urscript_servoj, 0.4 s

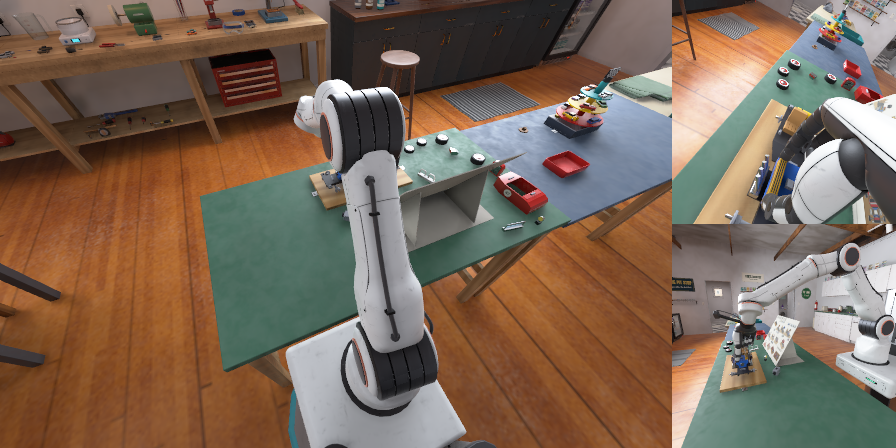R joints 7 33 87 -63 63 96, 725 -214 110, 19 -1 -98, -1 -100 1, 33, tips 21 29 176, 21 103 178, 9 64 89, -14 61 79, -31 59 72. Torso joints 524. Base. Camera 11 126 733, 56 -24 -79, -39 -92 0
servoj([0.1303, 0.5846, 1.5199, -1.1071, 1.1032, 1.6760])
rq_move(194)
set_thumb([0.021, 0.029, 0.176])
set_index([0.021, 0.103, 0.178])
set_middle([0.009, 0.064, 0.089])
set_ring([-0.014, 0.061, 0.079])
set_little([-0.031, 0.059, 0.072])
set_torso([0.524])
set_base([0.000, 0.000, 0.0000])

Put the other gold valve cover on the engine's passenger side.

servoj([0.1311, 0.5801, 1.5221, -1.1039, 1.1066, 1.6692])
rq_move(185)
set_thumb([0.021, 0.026, 0.176])
set_index([0.021, 0.106, 0.178])
set_middle([0.009, 0.063, 0.089])
set_little([-0.030, 0.059, 0.072])
set_base([0.000, 0.000, 0.0001])
